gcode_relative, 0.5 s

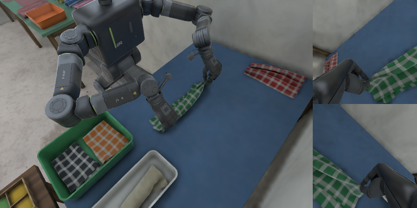R 488 -168 81, -18 -1 -98, 98 0 -18, 0, tips 14 35 125, 17 48 124, 7 45 64, -10 42 57, -22 41 52. L 489 155 81, -19 0 -98, -98 0 19, 0, tips 14 -36 125, 17 -51 125, 7 -45 64, -10 -42 57, -22 -41 52. Base. Camera 778 -454 740, -48 39 -79, 74 66 -12

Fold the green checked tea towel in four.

T1 G91 G1 X33.5 Y-0.9 Z-31.1 A-0.1 B6.8 C0.0 S0.0
T2 G91 G1 X34.1 Y-0.1 Z-30.4 A0.1 B6.5 C-0.1 S0.0
